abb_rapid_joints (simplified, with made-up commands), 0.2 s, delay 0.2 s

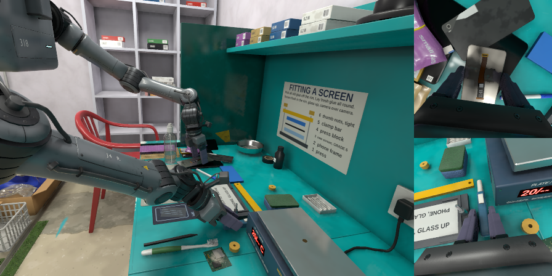R joints 39 42 -82 81 6 -38 -100, 608 -255 772, 77 0 -64, 0 -100 0, 24. L joints 50 20 -61 60 -65 -47 -52, 588 176 781, 23 9 -97, 36 -93 0, 72. Torso joints 465. Base. Camera 405 -738 1185, 22 92 -31, 98 -21 4
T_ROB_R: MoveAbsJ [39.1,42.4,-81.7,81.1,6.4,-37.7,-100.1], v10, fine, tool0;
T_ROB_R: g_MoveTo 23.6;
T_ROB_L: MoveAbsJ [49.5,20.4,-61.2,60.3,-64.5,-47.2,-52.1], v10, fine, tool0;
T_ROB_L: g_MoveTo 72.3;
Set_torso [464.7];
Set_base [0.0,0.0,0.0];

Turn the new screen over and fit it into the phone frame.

T_ROB_R: MoveAbsJ [37.5,52.5,-79.8,99.6,5.2,-43.4,-97.5], v400, fine, tool0;
T_ROB_R: g_MoveTo 33.6;
T_ROB_L: MoveAbsJ [43.9,28.4,-53.9,83.7,-61.5,-47.2,-40.5], v500, fine, tool0;
T_ROB_L: g_MoveTo 62.3;
Set_base [-0.1,-0.1,0.0];
